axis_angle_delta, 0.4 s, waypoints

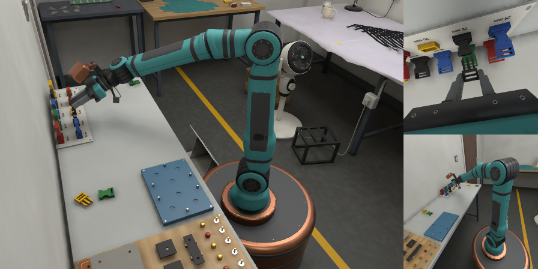R 514 -576 956, 81 -36 -46, 40 92 0, 34. Base. Camera 1007 482 1632, -61 -51 -60, -66 75 4

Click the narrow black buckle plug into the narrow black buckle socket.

position: 0.2 -0.3 -0.2; rotation: -0.41 -0.91 -0.07 4.2; gripper: 0.0
base: 0.0 0.0 0.0
